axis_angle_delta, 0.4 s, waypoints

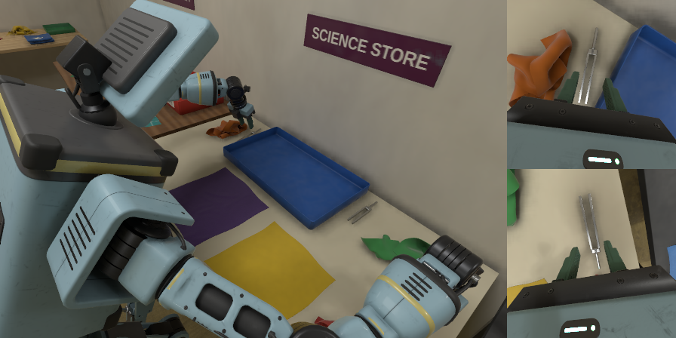R 525 -624 70, 14 -3 -99, -22 -98 0, 44. L 754 267 82, 37 6 -93, 17 -98 0, 44. Base. Camera 20 -606 714, 53 59 -62, 76 -65 2

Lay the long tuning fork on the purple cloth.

right position: 0.3 -0.1 -1.4; rotation: -0.71 -0.66 0.24 0.1
left position: 0.3 0.1 -1.6; rotation: 0.10 -0.90 0.41 0.1
base: 0.0 0.0 0.0
